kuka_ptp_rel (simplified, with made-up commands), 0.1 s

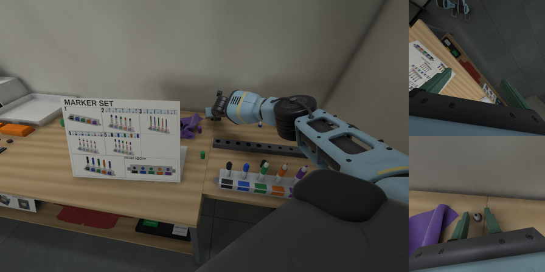R joints 106 35 -108 46 -119 34 57, 771 -450 28, 67 -24 -71, -34 -94 0, 34. L joints 4 141 40 73 134 -107 19, 464 374 490, 0 0 -100, 0 100 0, 110. Torso joints 411. Base. Head -31 42. Camera 183 -43 524, 63 -38 -67, -51 -86 0

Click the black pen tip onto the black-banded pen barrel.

R: PTP_REL {A1 -0.16, A2 -0.14, A3 0.03, A4 -0.28, A5 0.05, A6 -0.14, A7 -0.08}
